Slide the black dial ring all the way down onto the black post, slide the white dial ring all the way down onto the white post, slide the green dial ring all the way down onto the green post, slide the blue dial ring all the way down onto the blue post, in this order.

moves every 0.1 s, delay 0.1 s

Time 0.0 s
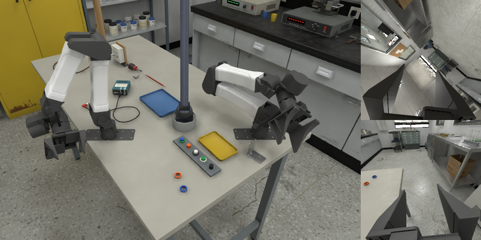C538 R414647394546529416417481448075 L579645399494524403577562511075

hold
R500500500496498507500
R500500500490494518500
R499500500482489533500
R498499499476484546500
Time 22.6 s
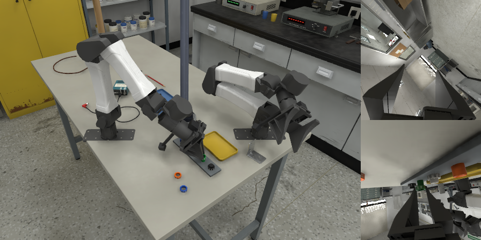C538 R519667415581556485518501598023 L579645399494524403577562511075

R500511501503498506500
R501511500503497510500
R501510500504497511500
R501508499503497510500
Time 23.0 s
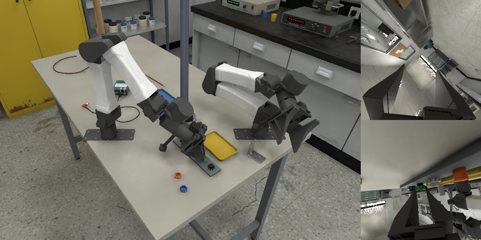C538 R520669415579560488516499599023 L579645399494524403577562511075

R502506500503498507500
hold
hold
hold
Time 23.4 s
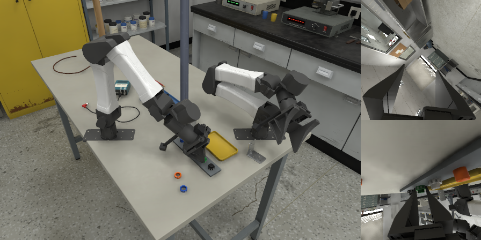C538 R520670415575566490515498599023 L579645399494524403577562511075

R501503500500499501515
hold
hold
hold
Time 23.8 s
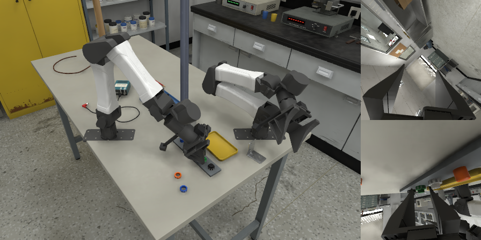C538 R520670415575566490514498599038 L579645399494524403577562511075

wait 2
R502494499500499500506
R503486499499499499500
R503480499499499498500
R501476497
R499475492
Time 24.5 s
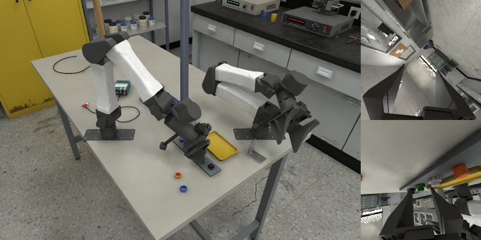C538 R520668415575566491514498599044 L579645399494524403577562511075

R495478483499501498500
R487488471499502499500
R480498462500502501500
R475501456500502501500
